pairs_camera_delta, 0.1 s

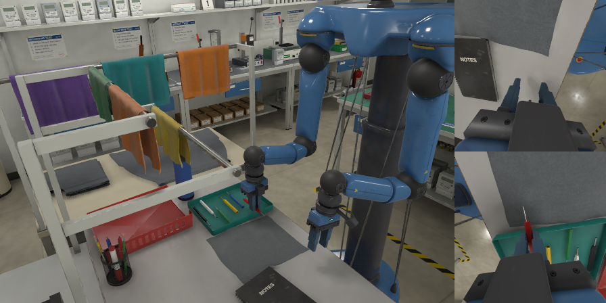R 108 215 1288, 5 89 46, -84 28 -45, 13. L 291 298 1057, -10 93 36, 86 -10 51, 41. Base. Camera 834, -5 -89 -45

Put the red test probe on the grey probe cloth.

R: position x=+3 y=+13 z=-26 rotation rx=-0.3 ry=+0.0 rz=-0.1 grip=-4 | L: position x=+0 y=+0 z=+0
